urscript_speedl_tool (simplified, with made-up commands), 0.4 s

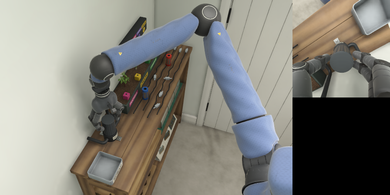R -178 965 756, 1 100 0, -83 1 -55, 60, tips 0 -42 176, 15 40 178, -15 40 178. Base. Camera 1081, -1 73 68, 100 1 0

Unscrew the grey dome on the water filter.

speedl(in_tool([0.003, 0.001, -0.002, -0.01, 0.02, 1.47]), a=5)
rq_move(172)
set_thumb([0.000, 0.012, 0.000])
set_index([0.000, -0.011, 0.000])
set_middle([0.000, -0.013, 0.000])
set_base([0.000, 0.000, 0.000])
